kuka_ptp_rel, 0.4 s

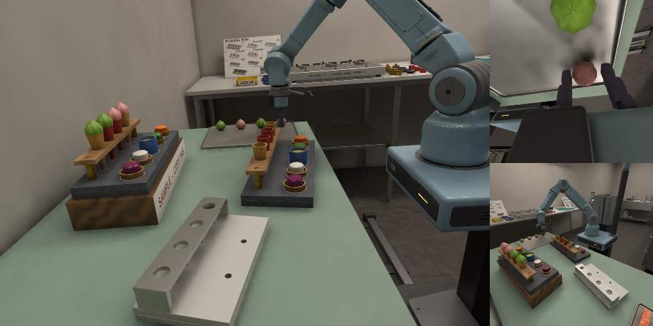R joints 55 41 27 105 -39 47 -26, 468 -298 887, 0 1 -100, 0 -100 -1, 41. Torso joints 508. Base. Camera 529 814 1186, 6 -93 -37, -100 -4 -8

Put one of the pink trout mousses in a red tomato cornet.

GRIP(28.2)
